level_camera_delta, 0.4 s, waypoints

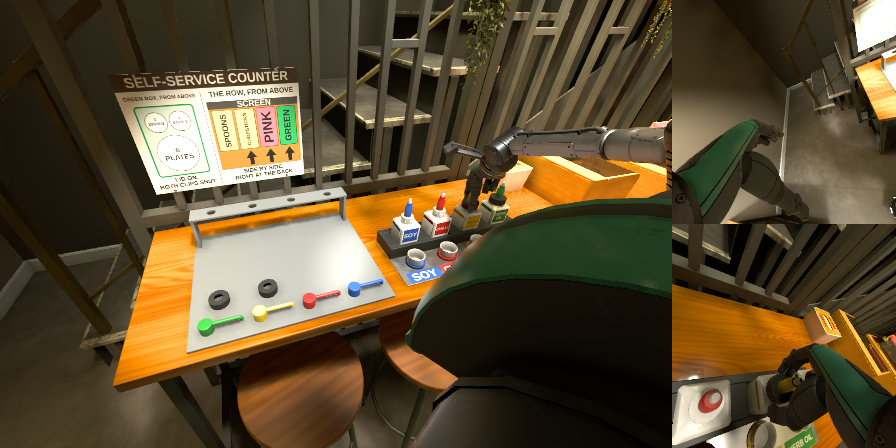R 366 412 665, 1 100 -1, 34 0 94, 48, tips 15 14 124, 24 78 126, 7 78 126, -10 40 61, -22 40 55. L -492 -12 -126, 0 100 0, 71 0 -71, 96, tips 15 12 123, 21 -106 124, 4 -106 125, -13 -107 122, -28 -104 102. Base. Head -45 36. Camera 525, 0 59 81, 100 -1 0

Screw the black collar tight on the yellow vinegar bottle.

R501499501500436501499t500501500i500500500m500500500r500499505l501498502 L500500501 B500500500
